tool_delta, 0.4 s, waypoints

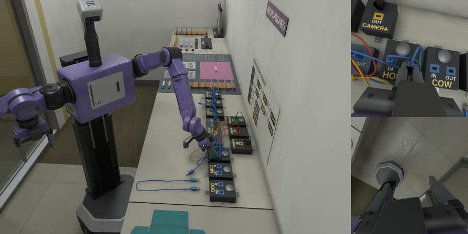R -501 661 794, 0 100 0, -72 0 -69, 94. L 194 894 1059, 58 82 -1, -7 3 -100, 15. Base. Camera 951, 0 54 84, 100 0 0

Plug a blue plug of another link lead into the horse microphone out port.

R502500500500500500500 L502500499500497500485 B500500500
